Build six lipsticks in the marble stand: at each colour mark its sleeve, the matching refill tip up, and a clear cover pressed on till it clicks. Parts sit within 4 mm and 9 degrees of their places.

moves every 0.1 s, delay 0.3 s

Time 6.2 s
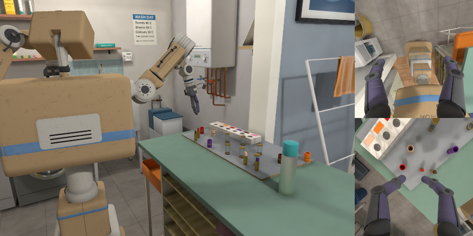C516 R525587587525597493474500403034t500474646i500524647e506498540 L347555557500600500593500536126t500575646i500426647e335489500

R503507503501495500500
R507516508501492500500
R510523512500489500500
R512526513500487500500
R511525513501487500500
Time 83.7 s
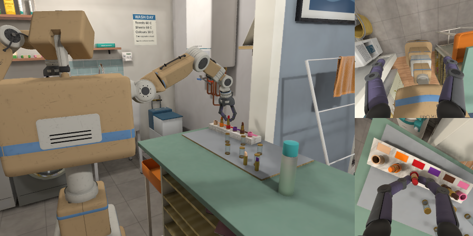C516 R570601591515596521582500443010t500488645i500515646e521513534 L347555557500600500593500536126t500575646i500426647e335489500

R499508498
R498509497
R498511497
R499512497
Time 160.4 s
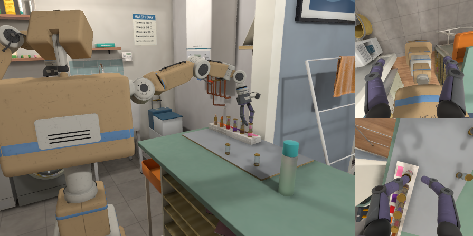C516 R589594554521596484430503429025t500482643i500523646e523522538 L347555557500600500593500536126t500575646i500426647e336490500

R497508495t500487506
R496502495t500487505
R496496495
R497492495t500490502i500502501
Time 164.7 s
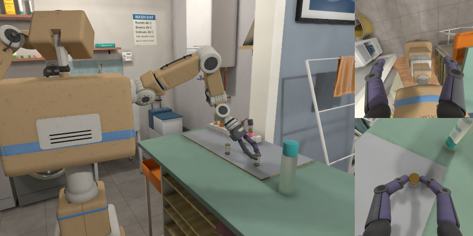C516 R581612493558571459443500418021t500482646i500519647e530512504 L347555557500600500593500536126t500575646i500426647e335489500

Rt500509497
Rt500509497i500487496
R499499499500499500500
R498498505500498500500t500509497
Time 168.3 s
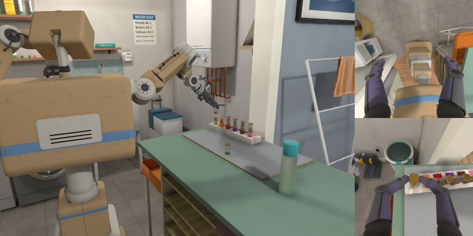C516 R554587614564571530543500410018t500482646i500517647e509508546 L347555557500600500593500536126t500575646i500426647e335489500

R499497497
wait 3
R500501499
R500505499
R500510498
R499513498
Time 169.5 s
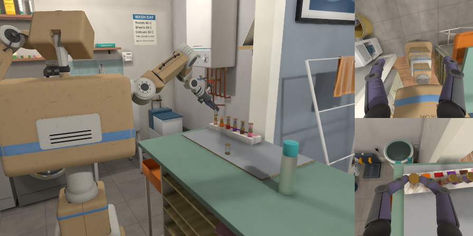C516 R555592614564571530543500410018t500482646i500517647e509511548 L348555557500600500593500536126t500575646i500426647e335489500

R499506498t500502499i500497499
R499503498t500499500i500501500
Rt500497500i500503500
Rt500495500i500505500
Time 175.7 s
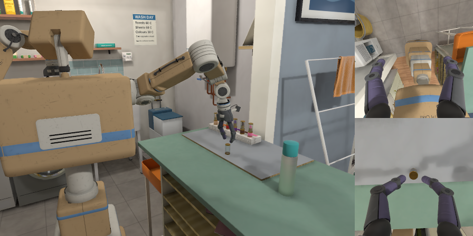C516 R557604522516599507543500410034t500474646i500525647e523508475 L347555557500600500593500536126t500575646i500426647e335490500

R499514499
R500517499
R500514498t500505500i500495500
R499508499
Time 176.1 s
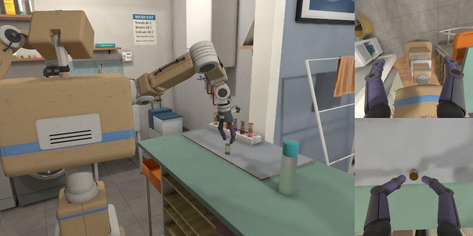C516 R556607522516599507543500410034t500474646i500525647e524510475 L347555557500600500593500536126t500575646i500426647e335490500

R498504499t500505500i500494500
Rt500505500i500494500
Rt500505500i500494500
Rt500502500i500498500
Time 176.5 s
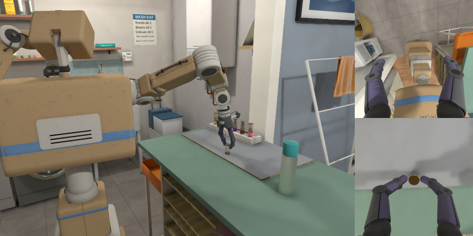C516 R556612522516599507543500410025t500479646i500520647e525513476 L347555557500600500593500536126t500575646i500426647e335490500

Rt500502499i500494498
Rt500506498i500489496
Rt500509496i500486494
hold
Rt500510496i500487495
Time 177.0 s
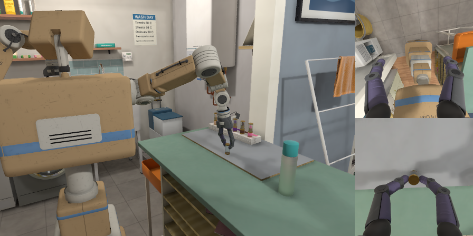C516 R556612522516599507543500410019t500481646i500517647e525513476 L347555557500600500593500536126t500575646i500426647e335490500

R500498500t500509497
R500497504500499500500
R500494510500497500500
R501490521500493500500
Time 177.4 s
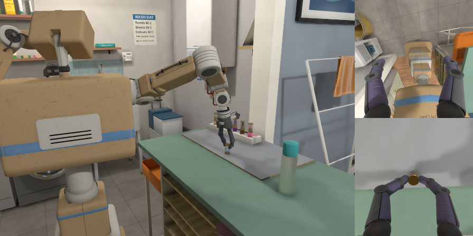C516 R556612523516599507543500410018t500482646i500517646e525513476 L347555557500600500593500536126t500575646i500426647e335490500

R501486532501490500500
R502481539501489500500
R502476542500488500500e505497531
R502474543500487500500
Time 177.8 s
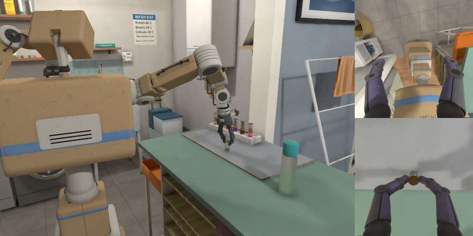C516 R557608532515599509551500414018t500482646i500517646e527512482 L347555557500600500593500536126t500575646i500426647e335490500

R502473544501487500500
R502472544501488500500
R502472544500488500500
R502475543500487499500
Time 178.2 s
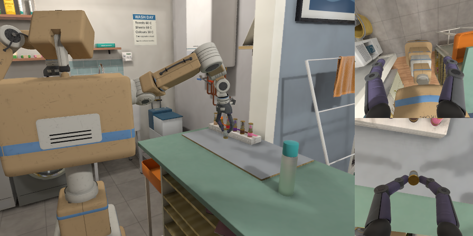C516 R559598551513599511566500425018t500482646i500517646e528509496 L348555557500600500593500536126t500575646i500426647e335489500

R502478544501487499500
R503483543501488500500
R503487543501488500500
R502492543501487500500
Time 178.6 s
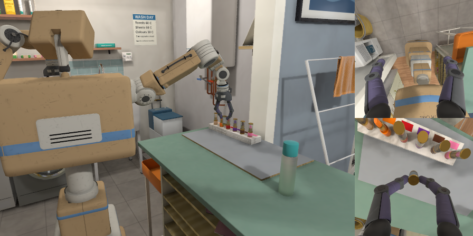C516 R560588571511599513579500439018t500482646i500517646e526507514 L347555557500600500593500536126t500575646i500426647e335489500

R502496542501487500500
R503500539501488499500
R503502534501490499500
R502502525501493499500
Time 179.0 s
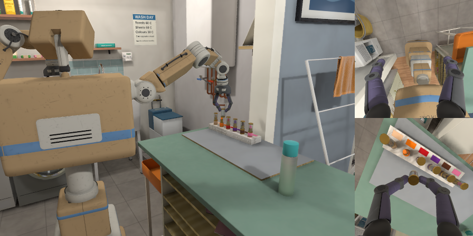C516 R562585590507599515589501455018t500482646i500517646e518509536 L347555557500600500593500536126t500575646i500426647e335489500

R501501514501496499500
R500500505501498500500
R499498500501499500500
R499498498
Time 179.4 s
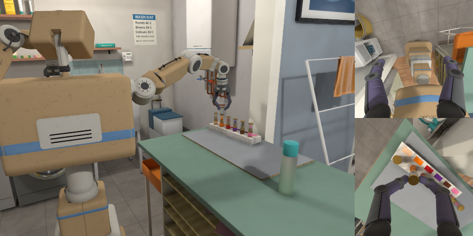C516 R563586602506599515594500465018t500482646i500517646e513517548 L348555557500600500593500536126t500575646i500426647e335489500

hold
hold
hold
R498498496
R497498495
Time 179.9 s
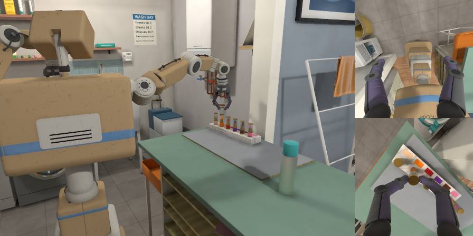C516 R563586603506599516594500466018t500482646i500517646e513518548 L347555557500600500593500536126t500575646i500426647e335489500

hold
hold
hold
R499501498
R499505498
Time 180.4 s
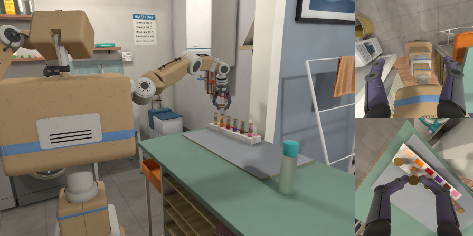C516 R563586602506599516594500466018t500482646i500517646e513517547 L347555557500600500593500536126t500575646i500426647e335489500

R499510497
R498513497
R499513498
R499511498
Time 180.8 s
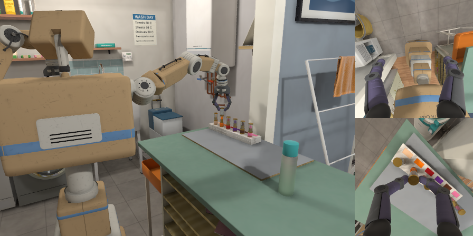C516 R563589602506599516594500466018t500482646i500517646e514518547 L347555557500600500593500536126t500575646i500426647e335489500

R498509498
R498509497t500507498i500490497
R499506497t500502499i500497499
R499503497t500499500i500501500
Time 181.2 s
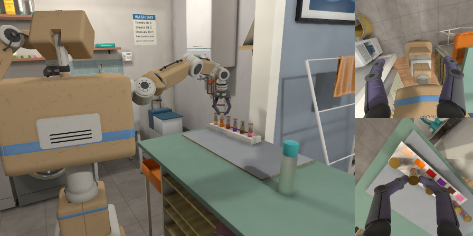C516 R563595603506599516594500466018t500482646i500517646e515520547 L348555557500600500593500536126t500575646i500426647e335489500

R499500498t500497500i500503500
Rt500496500i500504500
hold
Ri500503500
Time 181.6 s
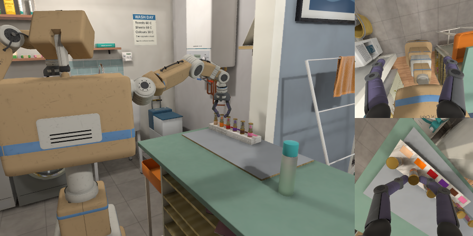C516 R563598602506599516594500466022t500480646i500518647e516521547 L347555557500600500593500536126t500575646i500426647e335489500

Ri500502500
R498492497i500502500
R498485497
R499483498
R502486497
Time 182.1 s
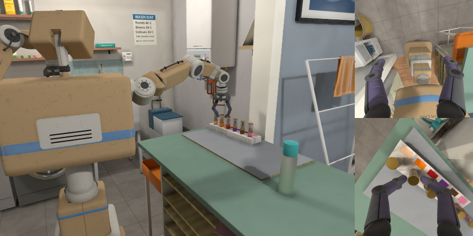C516 R563597602506599516594500466029t500477646i500522647e516521547 L347555557500600500593500536126t500575646i500426647e335489500

R507491495
R511496495
R511499495
R508501495
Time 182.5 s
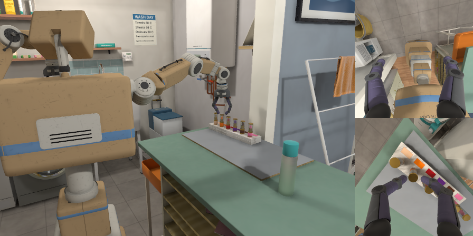C516 R564592602506599516594500466030t500477646i500523647e515520547 L347555557500600500593500536126t500575646i500426647e335489500

R504504496
R499507497
R497509498
R498512498t500497501
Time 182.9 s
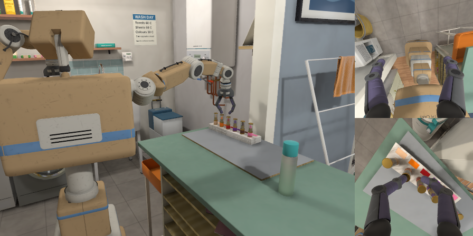C516 R568592601506599516594500466030t500477646i500523647e516524548 L348555557500600500593500536126t500575646i500426647e335489500

R499515498t500496502
R500516498t500494504
Rt500491505
Rt500488506
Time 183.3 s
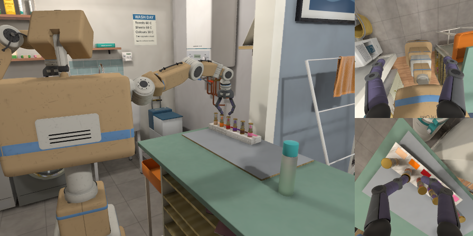C516 R567594601505598517594501466025t500481643i500523647e516525548 L347555557500600500593500536126t500575646i500426647e335489500

R503515497t500486507
Rt500484507
R503514497t500483507
R504508496t500482507e500505502
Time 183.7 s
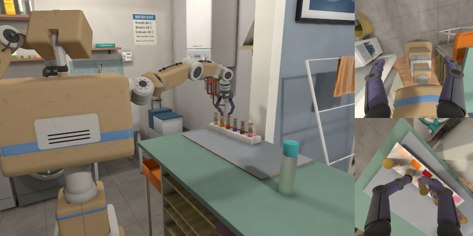C516 R567594602505598518594501467023t500484642i500523647e516525548 L347555556500600500593500536126t500575646i500426647e335490500

R505502496t500482507
R504496497t500485505
R502491497t500485502i500505500
R500485497t500480498i500515500
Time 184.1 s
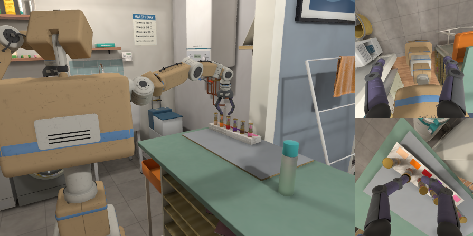C516 R567593601504598517594502466031t500475647i500523647e516526548 L347555557500600500593500536126t500575646i500426647e336490500

R497478497t500502498i500504500
R496469495t500501497i500511500
R496462494t500493497i500519499
R497456493t500476498i500531500
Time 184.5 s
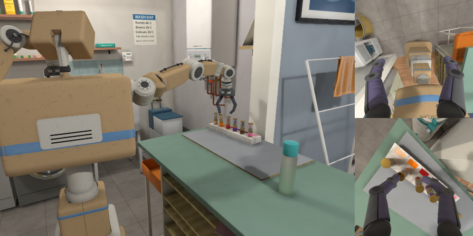C516 R569589601505599516594501466061t500453649i500531647e515523548 L348555557500600500593500536126t500575646i500426647e335489500

R497455493t500469499i500532500e496497503
R497459494e498502503
R497468494t500491500i500514499e501503501
R497478495t500497499
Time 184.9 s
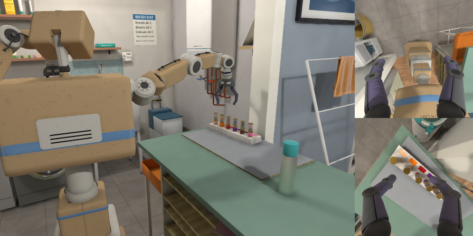C516 R568572599506598517594500466096t500442647i500555648e513518549 L347555557500600500593500536126t500575646i500426647e335489500

R497487496t500499500
R498493496
R498497497
Rt500501500
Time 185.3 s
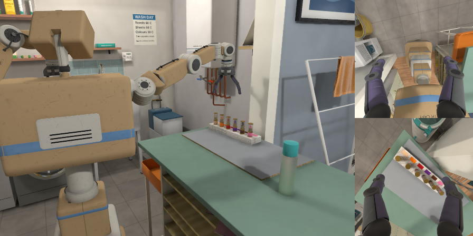C516 R568561598506599516594500466126t500426646i500574647e513519548 L347555557500600500593500536126t500575646i500426647e335489500

hold
hold
hold
hold
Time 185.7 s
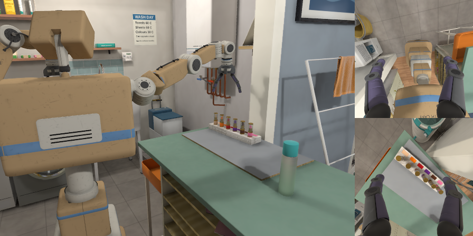C516 R568560598506599516594500466126t500426646i500574647e513519548 L347555557500600500593500536126t500575646i500426647e335489500

R497500496
hold
hold
hold
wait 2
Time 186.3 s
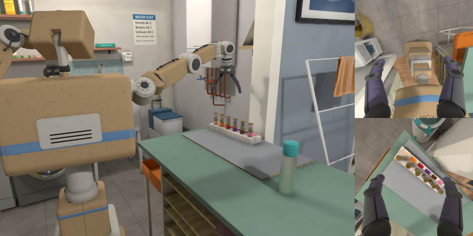C516 R568560598506599516594500466126t500426646i500574647e513518548 L347555557500600500593500536126t500575646i500426647e335489500

hold
hold
hold
hold
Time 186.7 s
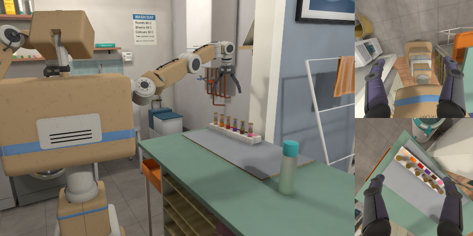C516 R568560598506599516594500466126t500426646i500574647e513518548 L347555557500600500593500536126t500575646i500426647e335489500

hold
hold
hold
hold
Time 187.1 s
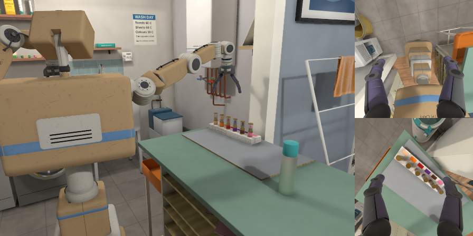C516 R568560598506599516594500466126t500426646i500574647e513518548 L347555557500600500593500536126t500575646i500426647e335489500

done
